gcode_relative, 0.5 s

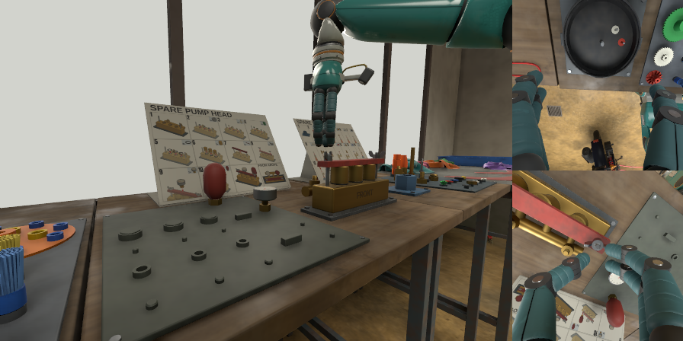R 461 -431 152, -1 1 -100, -55 83 1, 18, tips 0 -18 146, 12 17 146, -12 17 146. L 400 484 192, 0 0 -100, 0 -100 0, 126, tips 0 75 145, 12 -74 147, -12 -74 147. Base. Head -34 6. Camera 163 -52 132, 82 -56 -10, -57 -82 0

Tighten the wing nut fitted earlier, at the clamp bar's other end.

T1 G91 G1 X0.0 Y0.6 Z-20.2 A0.0 B0.0 C1.0 S18.9
